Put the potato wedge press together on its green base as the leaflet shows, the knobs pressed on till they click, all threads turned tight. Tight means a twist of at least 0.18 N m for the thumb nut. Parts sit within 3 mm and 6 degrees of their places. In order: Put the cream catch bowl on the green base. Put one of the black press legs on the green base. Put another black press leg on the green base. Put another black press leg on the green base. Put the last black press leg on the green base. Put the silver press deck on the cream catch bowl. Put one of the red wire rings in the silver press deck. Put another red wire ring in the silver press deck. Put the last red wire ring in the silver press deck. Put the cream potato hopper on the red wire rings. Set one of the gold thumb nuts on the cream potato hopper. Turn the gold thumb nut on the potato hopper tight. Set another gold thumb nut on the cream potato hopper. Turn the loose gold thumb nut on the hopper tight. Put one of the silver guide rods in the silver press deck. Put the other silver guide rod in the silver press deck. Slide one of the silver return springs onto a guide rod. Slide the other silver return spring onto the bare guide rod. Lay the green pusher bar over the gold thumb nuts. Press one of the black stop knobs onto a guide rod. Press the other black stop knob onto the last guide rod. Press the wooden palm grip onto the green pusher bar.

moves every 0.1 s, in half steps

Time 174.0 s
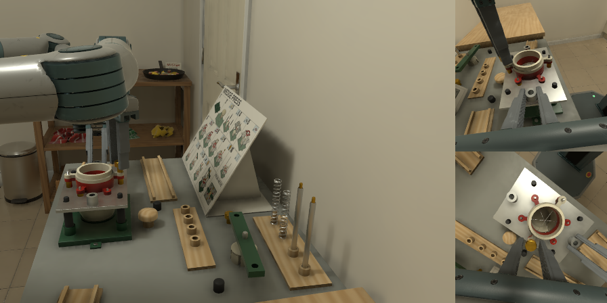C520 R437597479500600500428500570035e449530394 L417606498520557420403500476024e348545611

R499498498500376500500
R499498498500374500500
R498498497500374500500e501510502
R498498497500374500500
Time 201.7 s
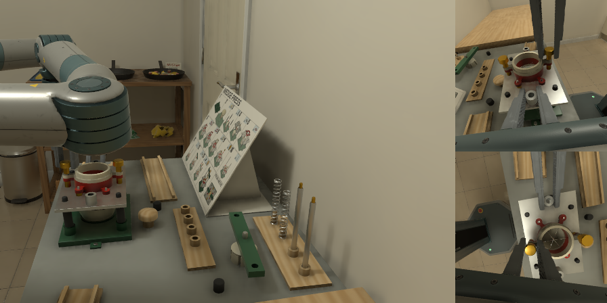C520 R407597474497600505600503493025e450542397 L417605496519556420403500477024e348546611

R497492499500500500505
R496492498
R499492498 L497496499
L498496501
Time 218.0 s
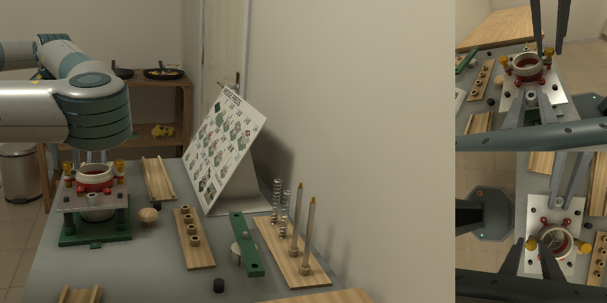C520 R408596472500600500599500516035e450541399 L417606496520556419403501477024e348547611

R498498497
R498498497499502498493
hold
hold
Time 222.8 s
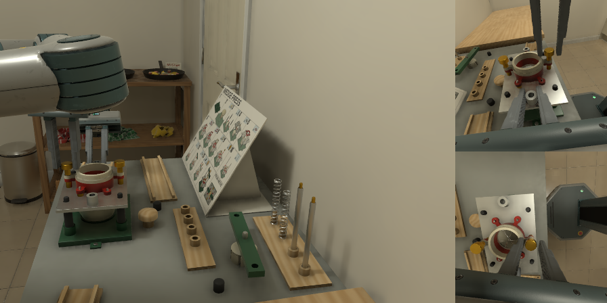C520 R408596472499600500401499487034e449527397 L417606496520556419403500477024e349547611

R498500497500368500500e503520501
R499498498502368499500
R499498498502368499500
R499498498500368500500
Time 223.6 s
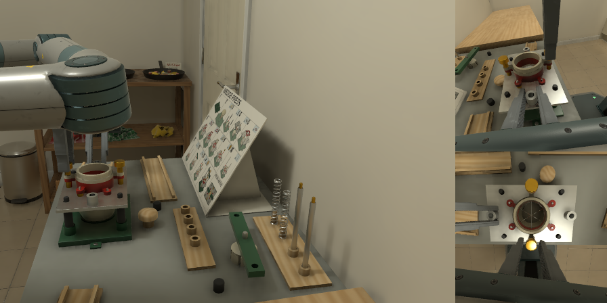C520 R408596472500600499521500402034e449535398 L417606496520556419403501477024e348547611

R501498497500368500500
R499498498502368499500
R498500497502368499500
R498500497500368500500e501518502
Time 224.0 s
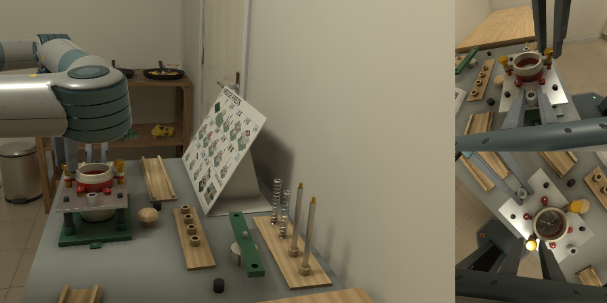C520 R408596471500600500586500449034e450538399 L417606496520556419403501477024e348547611

R498500497499368498500
R499498498500376500500
R499498498500414500500
R501498497500458500500
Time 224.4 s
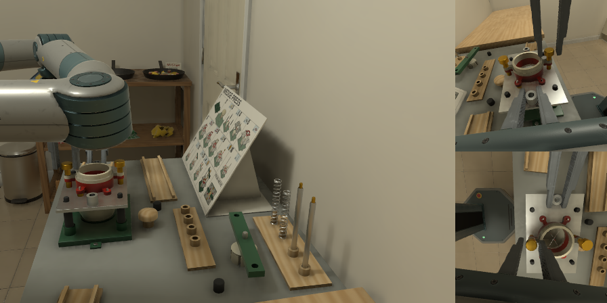C520 R408596471500600499600500510034e450541399 L417606496520556419403501477024e349547611

hold
R499498498502498499500
hold
R499498498500500500493
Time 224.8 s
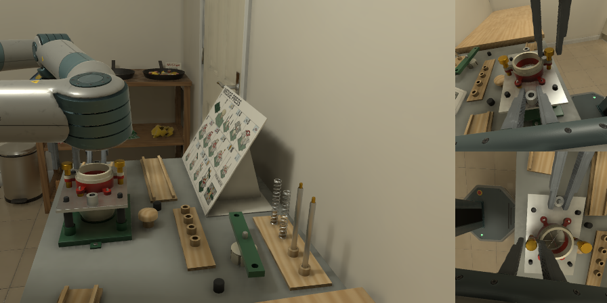C520 R408596472500600500599500516034e450541399 L417606496520556419403501477024e348547611

R499500498500500500500
R499500498502500499496
hold
R499500498502508499494
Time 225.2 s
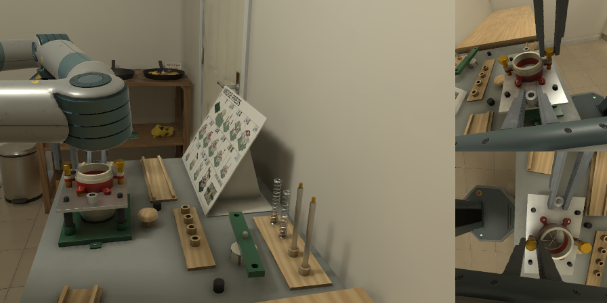C520 R408596472501600500599499516025e450541399 L417606496520556419403501477024e348547611

R499500498500546500500
R499500498500590500500e498486501
R499500498500618500500
R499500498500628500500
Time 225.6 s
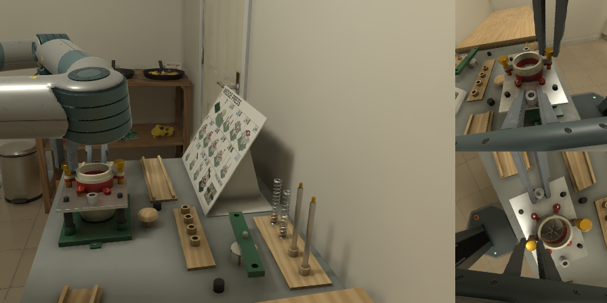C520 R408596472501600500593499462025e450539399 L417606496520556419403501477024e348547611

R499500498500632500500
R499500498500632500500e501484494
R499500498500632500500
R499500498500632500500
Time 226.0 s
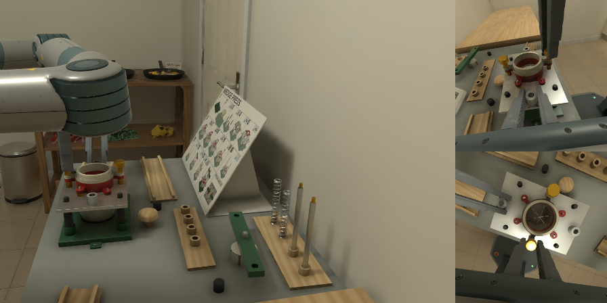C520 R408596472500600499535499406025e449536399 L417606496520556419403501477024e348547611

R498500497500632500500
R498500497500632500500e500482493
R498500497500630500500
R498500497500630500500
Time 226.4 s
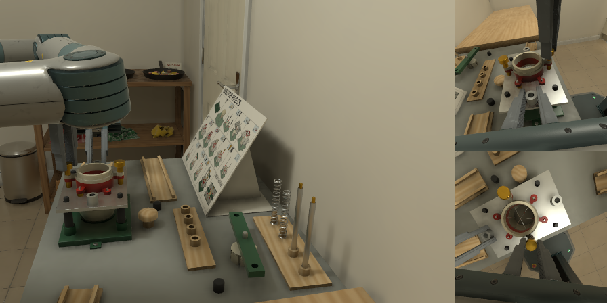C520 R408597472500600499456499410024e449532398 L417606496520556419403501477024e349547611

R498500497500632500500
R498500497500632500500e498480494
R498500497500632500500
R498500497500632500500
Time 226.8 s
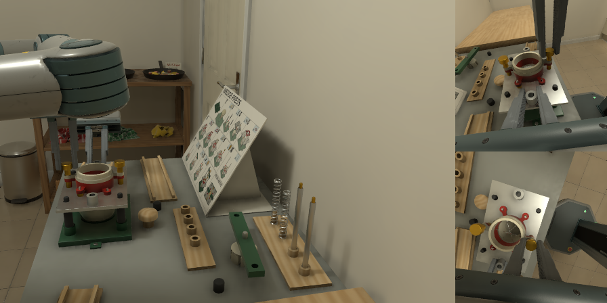C520 R408597472500600499404499472024e449529398 L417606496520556419403501477024e349547611

R498500497500632500500
R496500498500632500500e498478494
R497500499500630500500
R497500499500630500500
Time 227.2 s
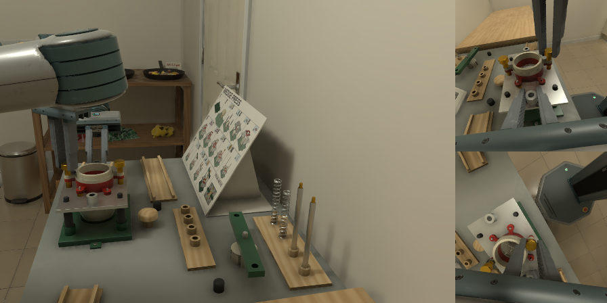C520 R408597472500600500414500551024e448525397 L417606496520556419403501477024e348547611

R497500499500632500500
R497500499500632500500e496476498
R497500499500632500500
R497500499500630500500
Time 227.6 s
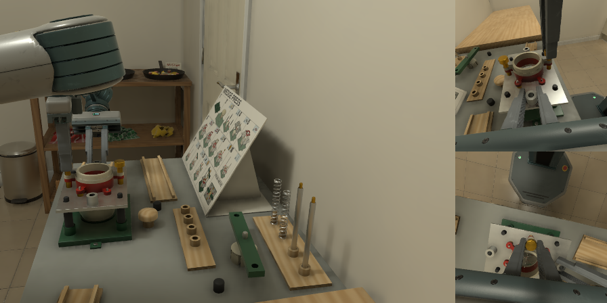C520 R408597472500600500479500598024e447520397 L417606496520556419403501477024e348547611

R497500499500632500500
R497500499500624500510
R497500499500588500500e496480501
R499498498500538500500
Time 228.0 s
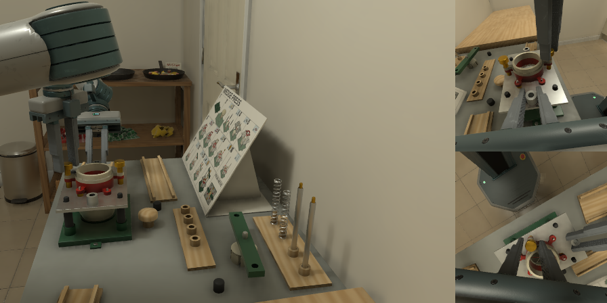C520 R408597472500600500541500591034e446516397 L417606496520556419403501477024e348547611

R501496497500468500500
R499498496500414500500
R498500497500380500500
R499500498502370499500
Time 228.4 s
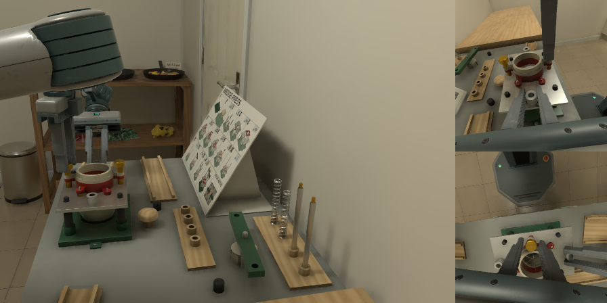C520 R408597472500600500504500600034e447518397 L417606496520556419403501477024e348547611

R499498498502368499500
R499498498500368500500e506524498
R499498498500368500500
R499498498500368500500
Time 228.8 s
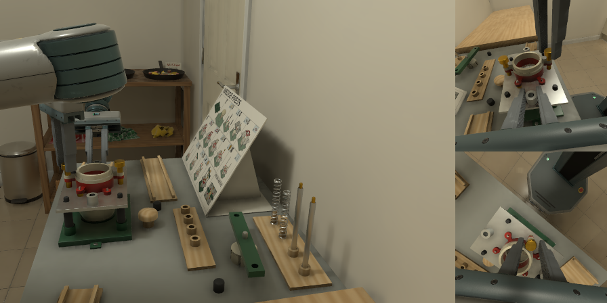C520 R408597472499600500423500563034e448523397 L417606496520556419403501477024e348547611

R499500498500368500500
R498500497500368500500e504524502
R498500497502368499500
R498498497502368499500
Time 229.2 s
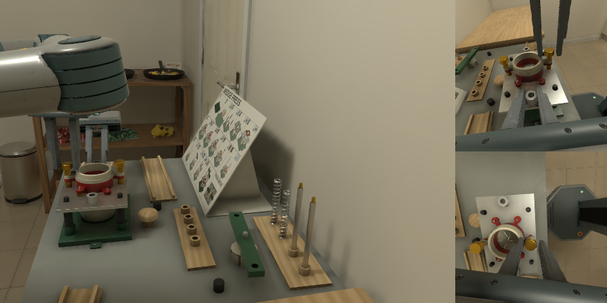C520 R408597472500600500401500486034e449527398 L417606496520556419403501477024e348547611

R499500496500368500500
R499498498500368500500
R499500498500368500500e501516504
R499498498500368500500
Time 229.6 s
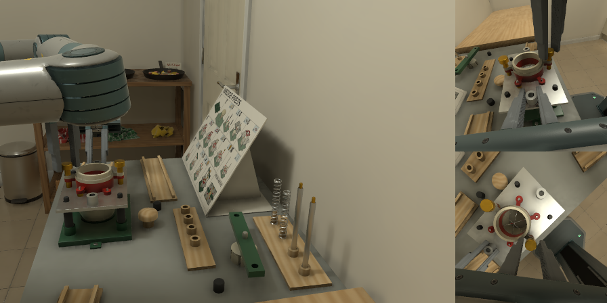C520 R408597472500600499443499418034e449531398 L417606496520556419403501477024e348547611

R499498498500368500500
R499498498500368500500
R499500498502370499500
R499500498502370499500
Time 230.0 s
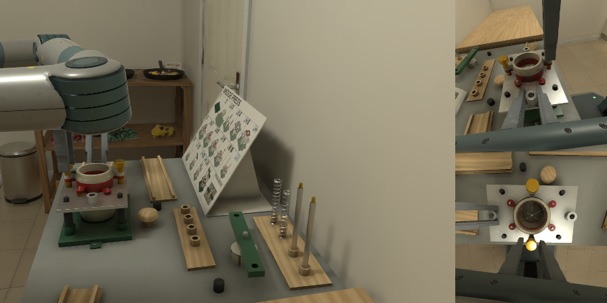C520 R408597472500600500512500401034e449535398 L417606496520556419403500477024e348547611

R499498498500368500500
R498498497499368498500e501512502
R499498498499368498500
R501498497502368499500
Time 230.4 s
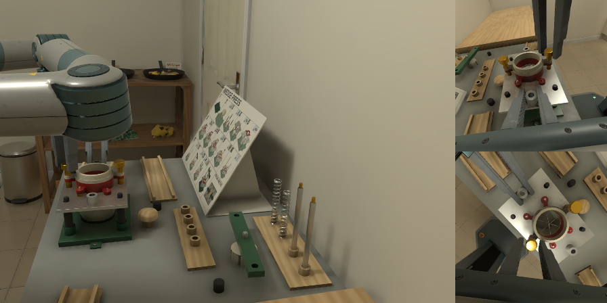C520 R408597472501600500586499449034e450538399 L417606496520556419403500477024e348547611

R499500498500368500500
R499500498500376500500
R499500498500414500500
R499498498502458499500
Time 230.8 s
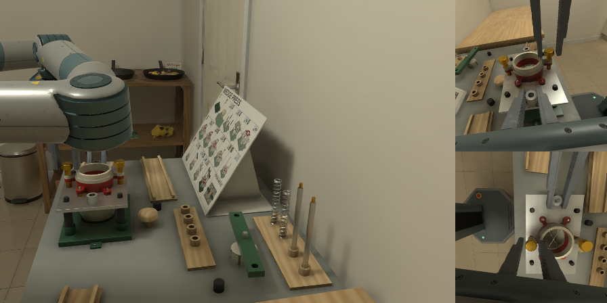C520 R408597472500600500599500514034e450541399 L417606496520556419403501477024e348547611

hold
hold
R498498497500500500500
R498498497500500500493
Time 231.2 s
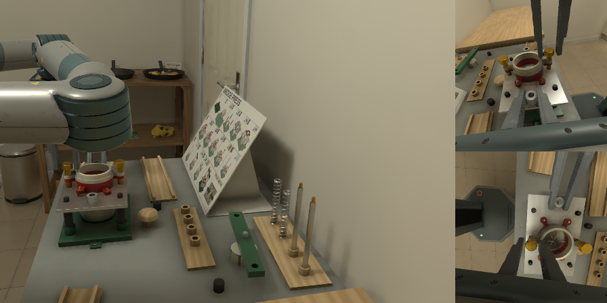C520 R408597472500600501599500516034e450542399 L417606496520556419403501477024e348547611

hold
R501500497498500501496
hold
R498500497500508500493
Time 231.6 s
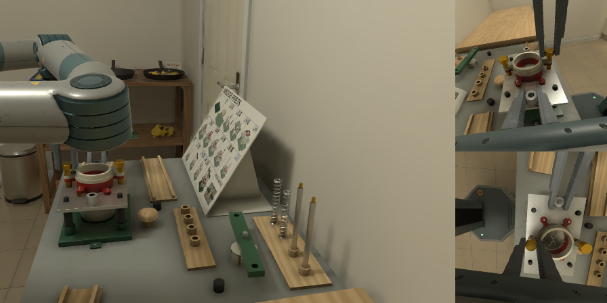C520 R408597472500600500599500516025e450542399 L417606496520556419403501477024e348547611

R498500497500544500500e499488498
R498500497500586500500
R498500497500614500500
R498500497500624500500
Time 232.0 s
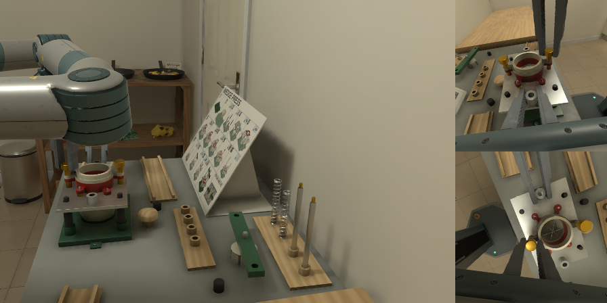C520 R408597472500600500594500465025e450539399 L417606496520556419403501477024e348547611

R498500497500626500500
R498500497498628501500
R498500497498628501500e499480498
R498500497498628501500
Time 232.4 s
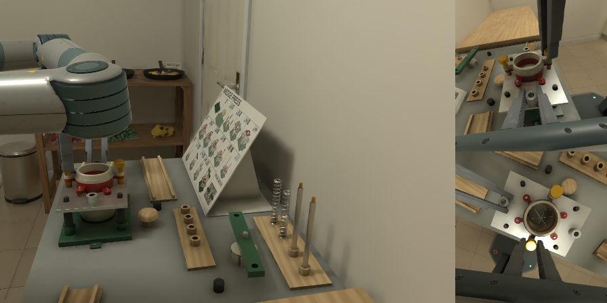C520 R408597472500600500540500408024e450536398 L417606496520556419403501477024e348547611

R498500497500628500500
R498500497500628500500
R498500497500628500500
R498500497500628500500
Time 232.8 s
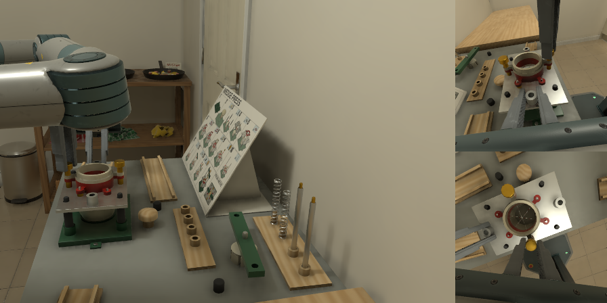C520 R408597472500600500463500407024e449533398 L417606496520556419403501477024e349547611

R498500497501628502500e498484494
R499500498501626502500
R499500498501626502500
R499500498500628500500e497480499
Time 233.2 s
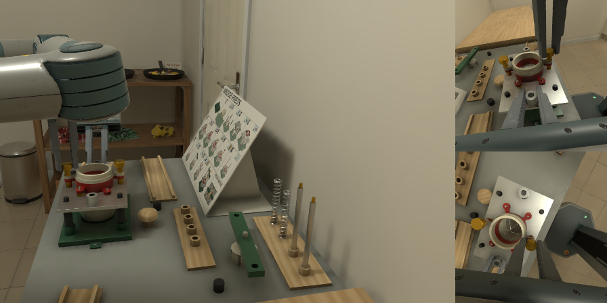C520 R408597472500600500412500452025e449530397 L417606496520556419403501477024e349547611

R499500498500628500500
R499500498500628500500
R499500498500628500500
R499500498501622502510e496480498
